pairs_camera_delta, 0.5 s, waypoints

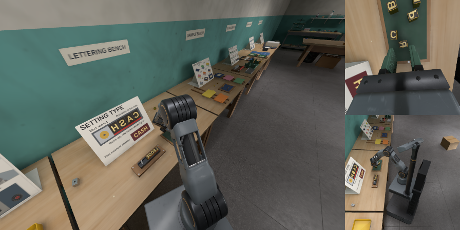R -21 102 855, 31 40 86, 78 41 -47, 32. Base. Camera 732, 0 -75 -66

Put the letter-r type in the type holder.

position x=+10 y=+2 z=+16 rotation rx=+0.2 ry=+0.0 rz=-0.1 | base forward=+0 left=+0 turn_left=+0.0
